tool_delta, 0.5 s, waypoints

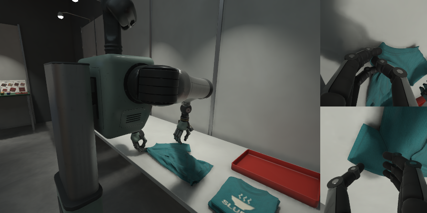R 163 468 1017, -6 100 6, -85 -2 -52, 40, tips 0 -30 145, 23 28 147, 0 28 147, -23 28 147. L -115 506 957, 25 94 22, 70 -34 62, 0, tips 0 4 143, 23 7 141, 0 -12 150, -23 7 142. Base. Camera 533, 0 22 98, 100 -1 0

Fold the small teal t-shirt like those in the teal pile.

R472487517501500503501t500499500i500500500m500500500r500501500 L500500500500500500501t500482489i500501500m500523490r500502499 B500500500
